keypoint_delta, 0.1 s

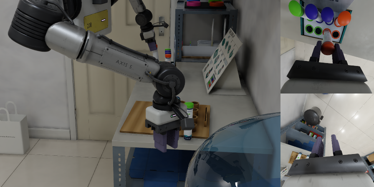R 64 457 895, 0 100 0, -81 0 -58, 26. L 69 481 2104, 30 95 13, -4 14 -99, 34. Base. Camera 1528, 0 34 94, 100 0 0

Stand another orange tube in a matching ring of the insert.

R500499500 L512502511490501499490506488 B500500500
